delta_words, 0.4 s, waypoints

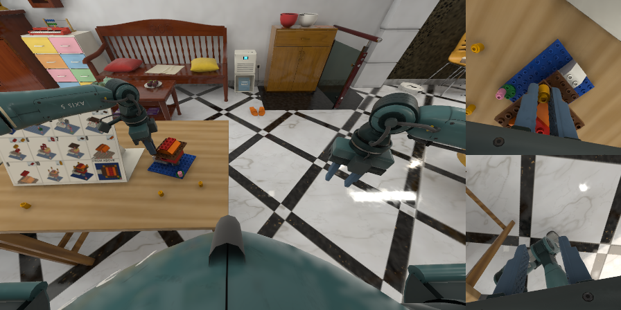R 299 363 256, 0 100 0, 91 0 -43, 39. L -293 391 407, 0 100 1, -36 -1 93, 15. Base. Head -1 46. Camera 509, 0 72 69, 100 0 0

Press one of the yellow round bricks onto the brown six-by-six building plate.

R left 1 away 1 tipaway 0 L down 5 tipnear 1 close 15 B500500500
